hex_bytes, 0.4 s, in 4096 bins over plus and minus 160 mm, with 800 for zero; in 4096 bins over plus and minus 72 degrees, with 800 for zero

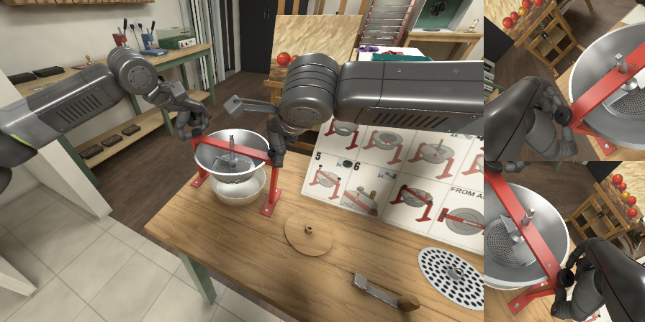R 72 289 353, 0 100 0, -1 0 100, 20, tips 16 22 106, 17 70 107, 7 44 67, -10 40 58, -22 41 53. L -137 290 457, 0 100 0, -57 0 -82, 21, tips 16 -22 106, 17 -72 108, 6 -44 67, -10 -42 58, -22 -40 53. Base. Camera 1279, -1 65 76, 100 2 0

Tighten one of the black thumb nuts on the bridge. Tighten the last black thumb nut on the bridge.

8008117FD804802390E5D80E85C8007FE7D18097F380283B80180184980A7E78457FC8158027F97FE389E5A8117AB8008058517FD8007FF83B80280C84A7FA80083B800800800
